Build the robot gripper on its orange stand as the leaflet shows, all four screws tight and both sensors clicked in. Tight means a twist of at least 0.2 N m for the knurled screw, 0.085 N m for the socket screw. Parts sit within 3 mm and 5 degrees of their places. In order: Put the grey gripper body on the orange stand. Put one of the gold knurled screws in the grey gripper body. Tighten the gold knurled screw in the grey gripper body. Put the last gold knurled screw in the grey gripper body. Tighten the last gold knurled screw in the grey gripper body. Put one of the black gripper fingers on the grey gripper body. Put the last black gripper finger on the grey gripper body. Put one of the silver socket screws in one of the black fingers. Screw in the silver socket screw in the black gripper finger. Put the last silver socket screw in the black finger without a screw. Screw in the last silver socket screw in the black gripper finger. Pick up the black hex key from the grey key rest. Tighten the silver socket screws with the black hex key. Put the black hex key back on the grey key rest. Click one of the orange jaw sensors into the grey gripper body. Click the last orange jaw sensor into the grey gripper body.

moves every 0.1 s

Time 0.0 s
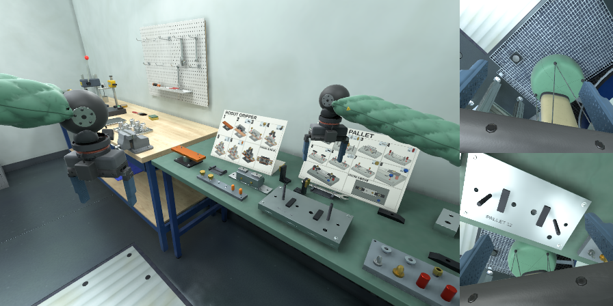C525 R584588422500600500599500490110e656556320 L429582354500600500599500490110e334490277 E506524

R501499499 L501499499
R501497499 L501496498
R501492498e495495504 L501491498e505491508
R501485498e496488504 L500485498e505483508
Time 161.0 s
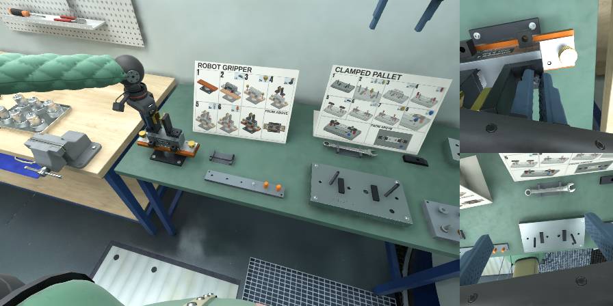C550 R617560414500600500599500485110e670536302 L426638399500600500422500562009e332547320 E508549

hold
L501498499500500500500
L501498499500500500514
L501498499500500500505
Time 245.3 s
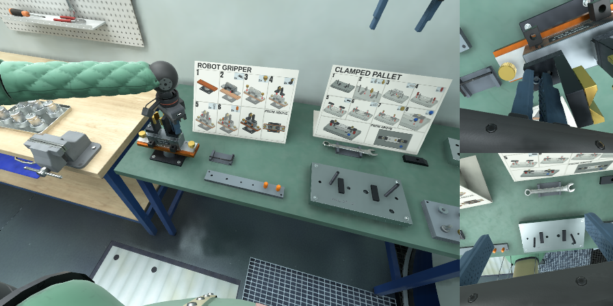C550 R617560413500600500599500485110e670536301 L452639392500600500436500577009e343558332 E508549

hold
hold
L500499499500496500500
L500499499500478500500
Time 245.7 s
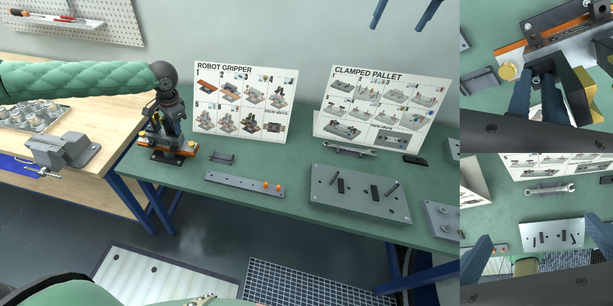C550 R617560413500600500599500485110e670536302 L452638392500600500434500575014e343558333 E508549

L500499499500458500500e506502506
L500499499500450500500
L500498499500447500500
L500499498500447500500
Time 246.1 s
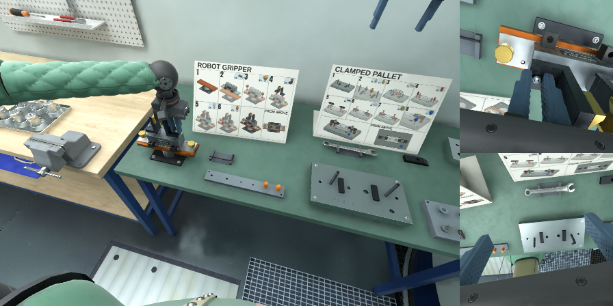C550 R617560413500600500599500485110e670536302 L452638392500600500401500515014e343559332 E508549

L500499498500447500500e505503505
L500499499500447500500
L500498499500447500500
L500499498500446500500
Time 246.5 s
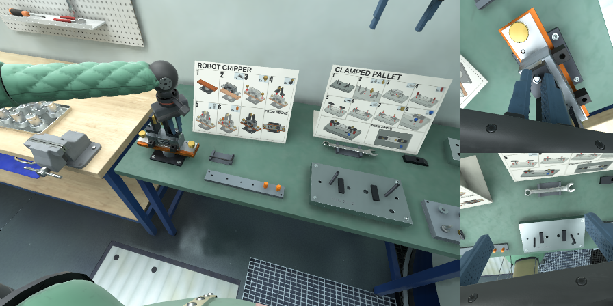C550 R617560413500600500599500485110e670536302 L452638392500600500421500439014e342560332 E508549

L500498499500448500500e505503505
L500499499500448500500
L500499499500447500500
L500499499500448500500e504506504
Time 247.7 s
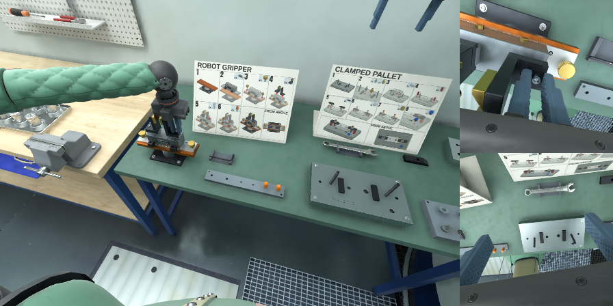C550 R617560413500600500599500485110e670535302 L452638392500600500599500489014e342565331 E508549

L500498499500446500500e504504504
L500498499500446500500
L500498499500448500500
L500499498500447500500e505507504
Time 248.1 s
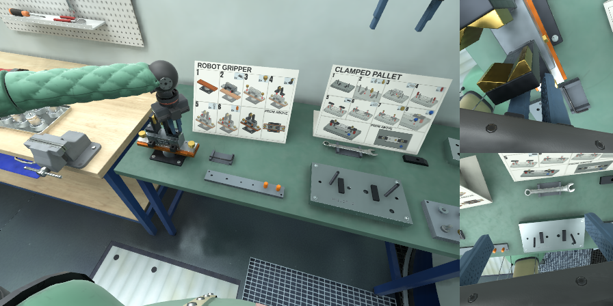C550 R617560413500600500599500485110e670536302 L452638392500600500576500565014e342567331 E508549

L500499499500452500500
L500499499500470500500
L500499499500489500500
L500498499501498500500
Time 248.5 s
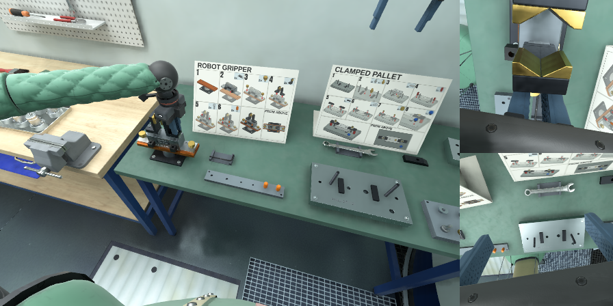C550 R617560413500600500599500485110e670536302 L452639392500600500539500592014e342568331 E508549

L500498499501500500487
hold
hold
L500499499
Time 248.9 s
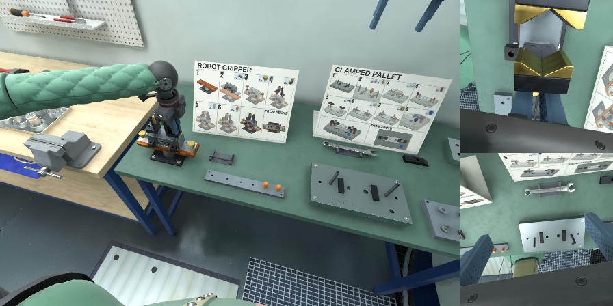C550 R617560413500600500599500485110e670536302 L452638392500600500539500592009e342568331 E508549

L500499499500504500500
L500499499500522500500
L500499499500542500500e505497506
L500499499500551500500
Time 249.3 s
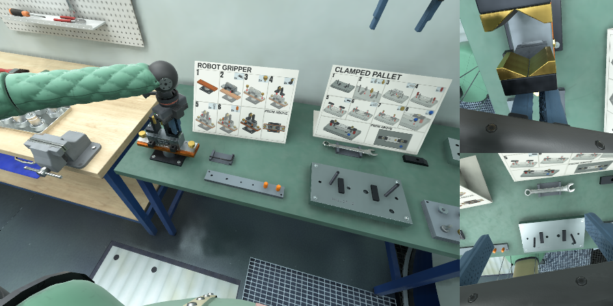C550 R617560413500600500599500485110e670536302 L452638392500600500567500575009e342567331 E508549

L500499499500552500500
L500499499500553500500e505498506
L500499499500553500500
L500499499500553500500
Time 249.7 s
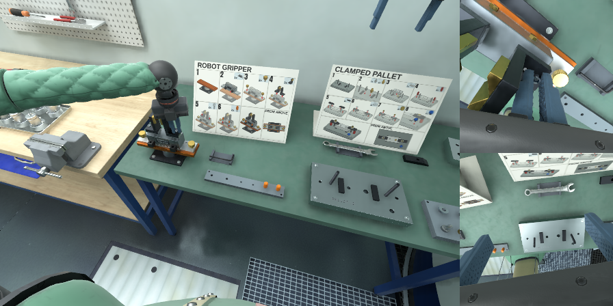C550 R617560413500600500599500485110e670536302 L452638392500600500600500506009e342565331 E508549

L500499499500553500500e505497506
L500499499500553500500
L500499499500552500500
L500499499500553500500e505497506
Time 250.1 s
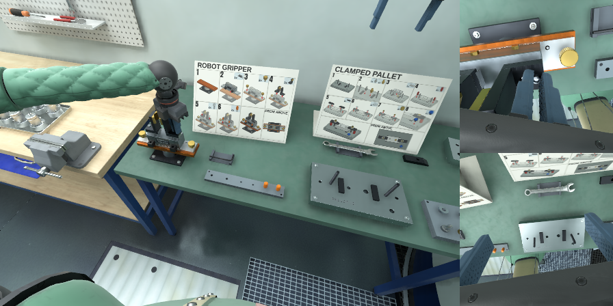C550 R617560413500600500599500485110e670536302 L452638392500600500574500433009e342564331 E508549

L500499499500553500500
L500499499500553500500
L500499499501554500500e506499506
L500499499501553500500
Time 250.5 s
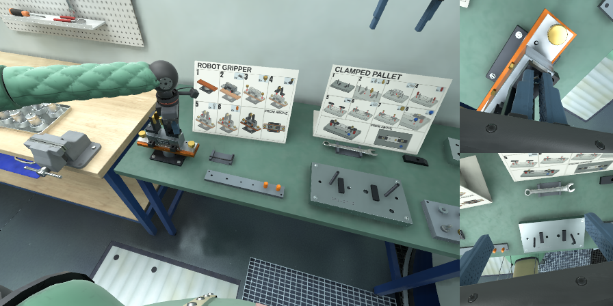C550 R617560413500600500599500485110e670536302 L452638392500600500503500400009e342562332 E508549

L500499499500553500500
L500499499500552500500e505497506
L500499499500552500500
L500499499500553500500
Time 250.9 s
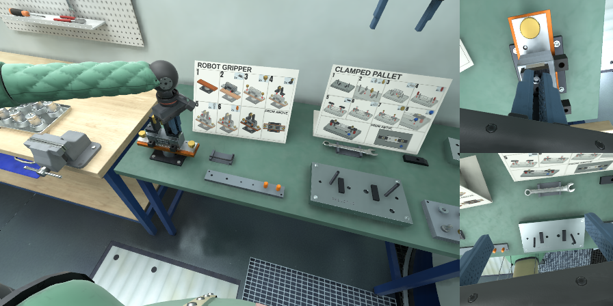C550 R617560413500600500599500485110e670535302 L452638392500600500430500428009e343560332 E508549

L500499499500549500500
L500499499500531500500e504498505
hold
hold
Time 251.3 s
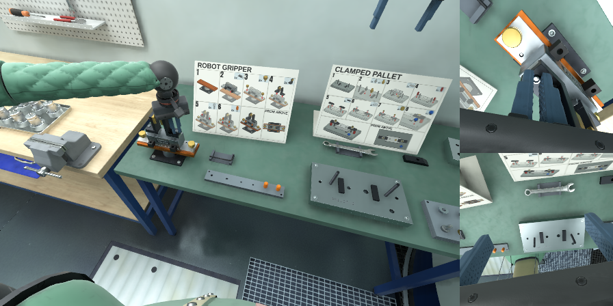C550 R617560413500600500599500485110e670536302 L452638392500600500405499468009e343559333 E508549

hold
L500499499500505500500
L500499499500510500500
L500499499500511500500
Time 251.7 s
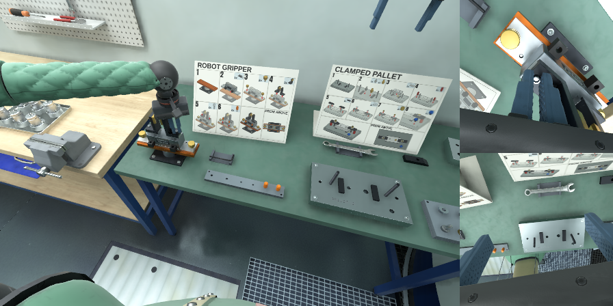C550 R617560413500600500599500485110e670536302 L452638392500600499403499476009e343559333 E508549

L500499499500511500500
L500499499500508500500
L500499499501505499500
L500499499501504499500
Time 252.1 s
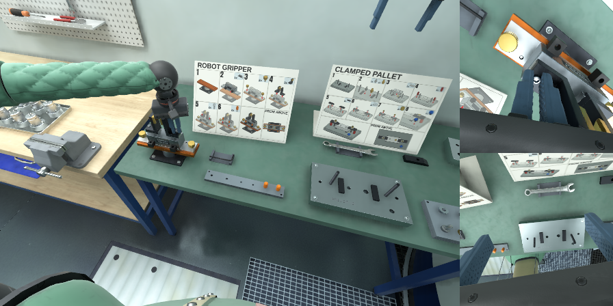C550 R617560413500600500599500485110e670536302 L452638392500600500401500487009e343559332 E508549

L500499499500504500500
L500499499500504500500
L500499499500504500500
L500499499500504500500
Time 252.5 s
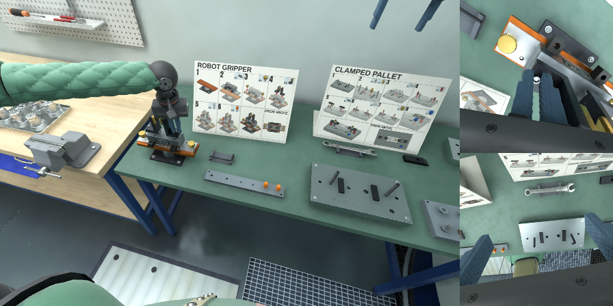C550 R617560413500600500599500485110e670536302 L452638392500600500400500492009e343559332 E508549

L500499499500504500500
L500499499500504500500
L500499499500504500500
L500499499500504500500
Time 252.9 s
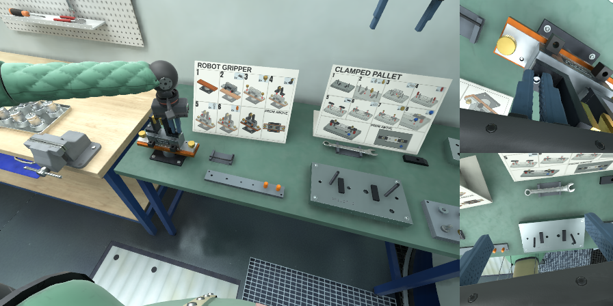C550 R617560413500600500599500485110e670536302 L452638392500600500400500498009e343559332 E508549

L500499499500505500500
L500499499500507500500
L500499499501510500500
L500499499501511500500
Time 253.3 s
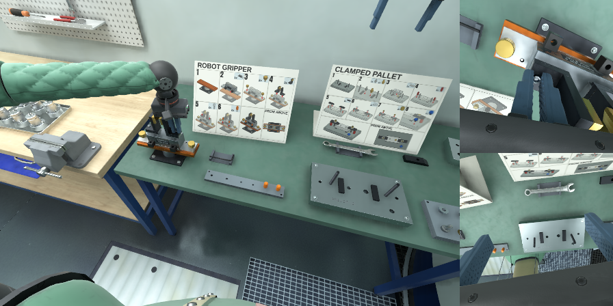C550 R617560413500600500599500485110e670536302 L452638392500600500400500510009e343559332 E508549

L500499499500511500500
L500499498500512500500e507497507
L500499498500512500500
L500499499500511500500
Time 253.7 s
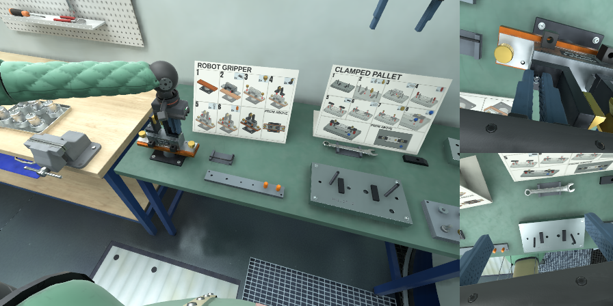C550 R617560413500600500599500485110e670536302 L452639392500600500404500527009e343558333 E508549

L500499499500511500500
L500499499500511500500
L500499499500511500500
L500499499500511500500
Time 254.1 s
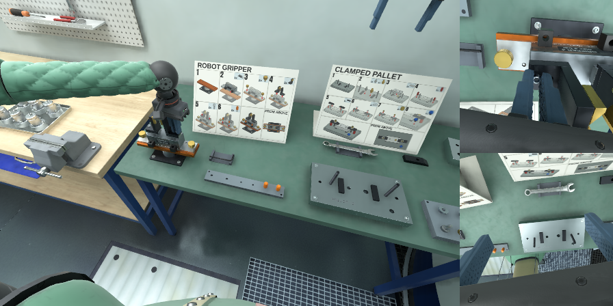C550 R617560413500600500599500485110e670536302 L452639392500600500410500543009e343558333 E508549

L500499499500510500500
L500499499500506500500
hold
hold
L500499499500500500514
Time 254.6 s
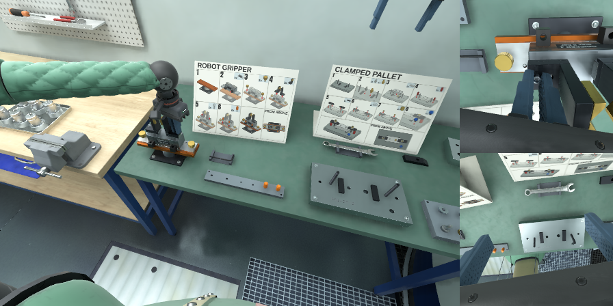C550 R617560413500600500599500485110e670536302 L452639392500600500413500550009e343558333 E508549

L500499499500500500505
hold
hold
hold
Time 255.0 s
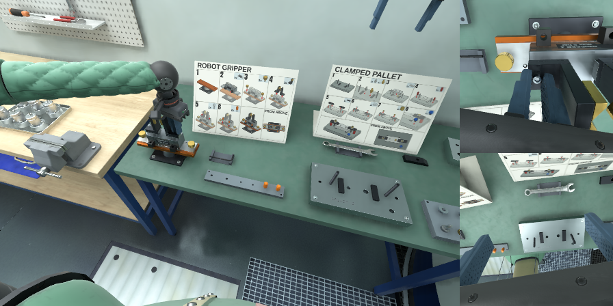C550 R617560413500600500599500485110e670536302 L452639392500600500413500550014e343558333 E508549

hold
L500497498
L500493498
L501488499
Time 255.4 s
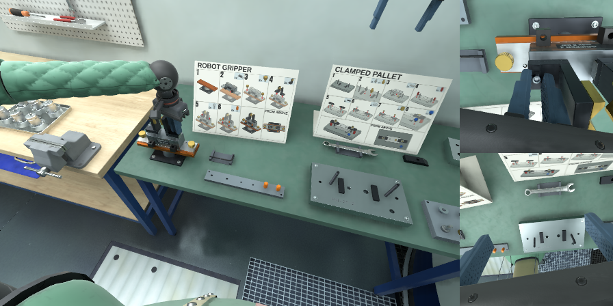C550 R617560413500600500599500485110e670536301 L452638392500600500413500550014e343558333 E508549

L506484497
L513483495501500500500
L522488493502496499500
L528494492502491499500
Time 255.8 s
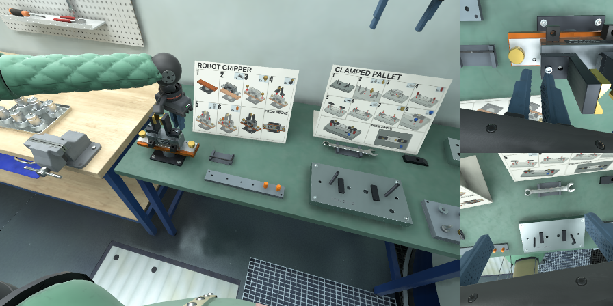C550 R617560413500600500599500485110e670536302 L458632390500600501412500547014e345556335 E508549

L530500493504483498500e520503519
L528504494507474498500
L526505495508469498500
L525506495509467499507
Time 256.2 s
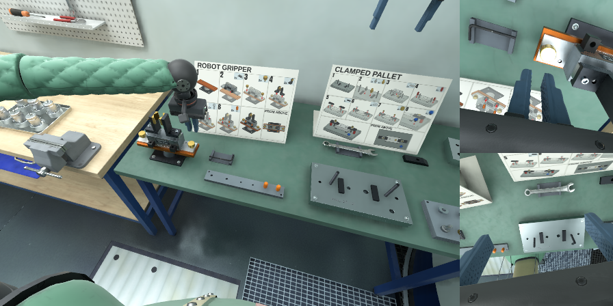C550 R617560413500600500599500485110e670536301 L470634388501599510401500514014e351558341 E508549

L523507496510468500500
L522509496510467501500
L521513496510467503500e536512526
L520516496511468504500
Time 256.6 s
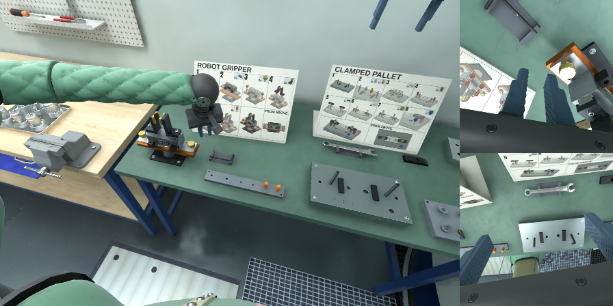C550 R617560413500600500599500485110e670536302 L480638387490597523406499465021e363563350 E508549

L519521497512469507500
L518526496513469509500
L517527496512469511500
L517527495511469512500e563518526
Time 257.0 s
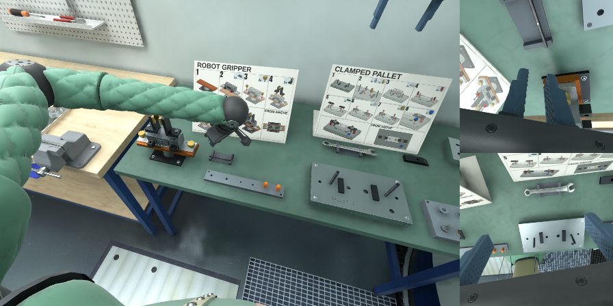C550 R617560413500600500599500485110e669535301 L488649386466589530432499426021e383572361 E508549

L517527494509470512500e569500527
L516525494507472512500e570488525
L511520495505479510500e557487518
L506515495503486506500e541491511
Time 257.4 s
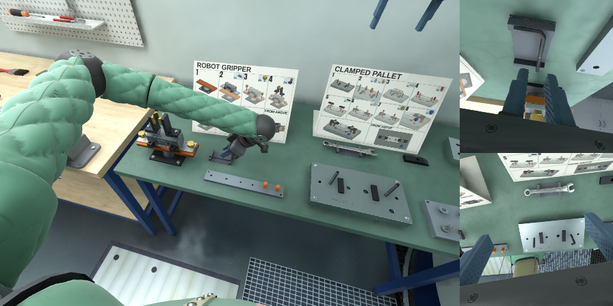C550 R616560413500600500599500485110e669535301 L494661384441578520467499406021e409569370 E508549

L502508497501492503500e525494506
Le513495503
hold
hold
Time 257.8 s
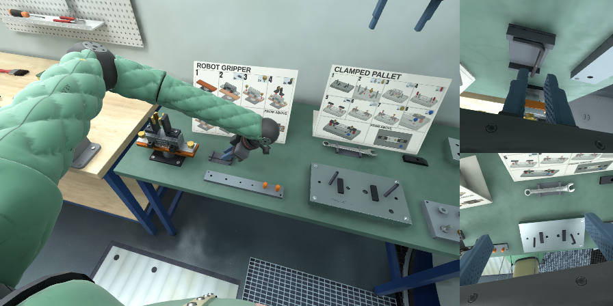C550 R616560413500600500599500485110e669535301 L495663383437576517473500404021e415566372 E508549

hold
hold
hold
hold
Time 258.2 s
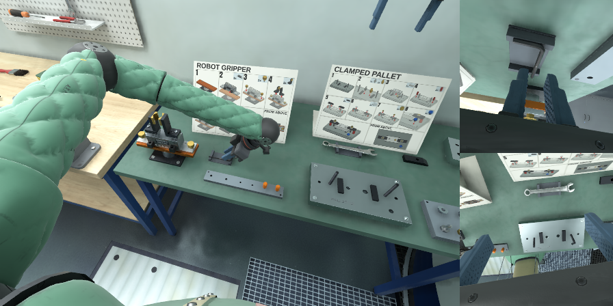C550 R616560413500600500599500485110e669536301 L495663383437576517473499404021e415566372 E508549

L498499499
L497499499
hold
hold
L499499499
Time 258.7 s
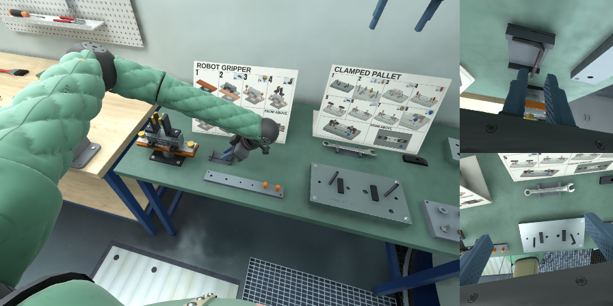C550 R616560413500600500599500485110e669535301 L495663383437576517473499404021e415566372 E508549

hold
L499502499
L500508499500500499500
L500512499e509507501
L499513499e510507501
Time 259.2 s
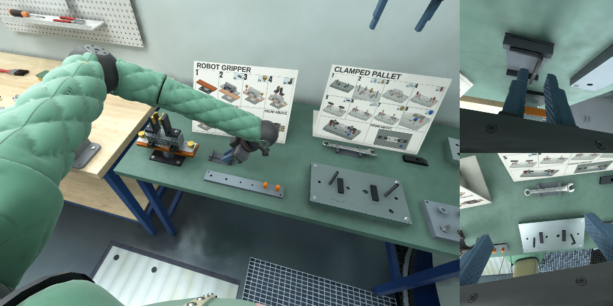C550 R616560413500600500599500485110e669535301 L495667383438577517473499404021e416568372 E508549

L500511500e507510500
L500507499
L499503499
hold
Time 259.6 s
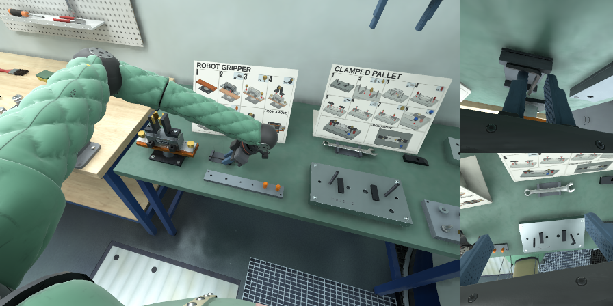C550 R616560413500600500599500485110e669535301 L495670383438577517473500404021e417570372 E508549

hold
L499499499501500500480
hold
hold
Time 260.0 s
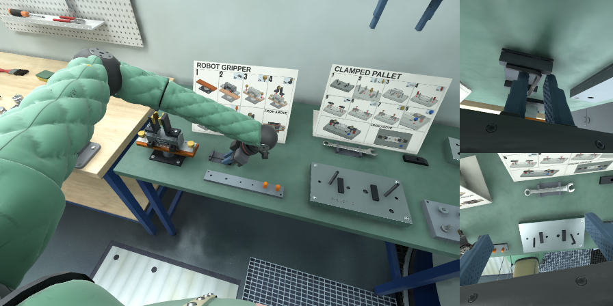C550 R616560413500600500599500485110e669535301 L495671383438576517473500404008e417570372 E508549

hold
hold
hold
L499493499
L499486498499500499500
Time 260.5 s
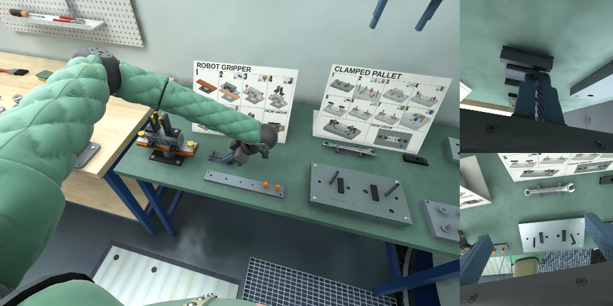C550 R616560413500600500599500485110e669535301 L495669383438576517473500404005e417569372 E508549

L500480496498498495500
L501477492498496490500
L503478486496494482500
L505480481494493476500e456502488
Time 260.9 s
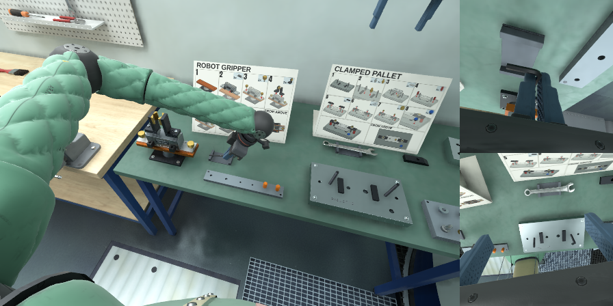C550 R616560413500600500599500485110e669535301 L496660379454588510480500402005e406567370 E508549

L505481478495492471500e449505483
L507481478495491469500
L508482478496490468500
L508485478497490468500
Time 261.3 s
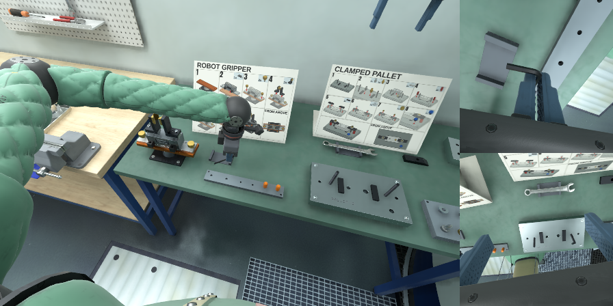C550 R616560413500600500599500485110e669535301 L500652370496600501493500400005e382570361 E508549

L509490479498491467500
L509493480499491467500
L508494480501491467500e452525460
L507494480502490467500e456525458
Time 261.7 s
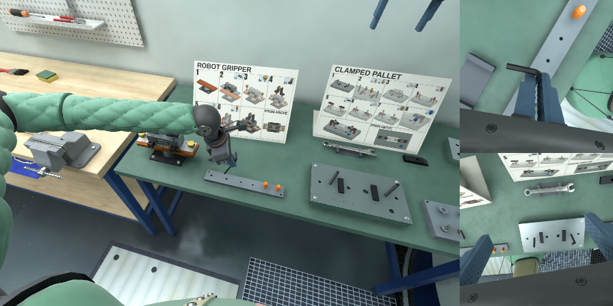C550 R617560413500600500599500485110e670536301 L505650362542591503507500400005e360580345 E508549

L507494481503491468500e460526458
L506496483504492470500
L504501487503493477500
L503506490503495483500
